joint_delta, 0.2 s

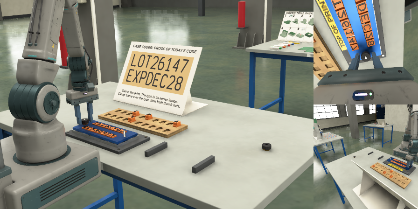R joints -12 20 15 135 -12 26 -37, 375 149 51, 0 0 -100, -96 28 0, 37. Torso joints 539. Base. Camera -599 -918 535, 77 57 -29, 59 -81 -5

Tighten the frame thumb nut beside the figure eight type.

R565508573500440507277500 B500500500
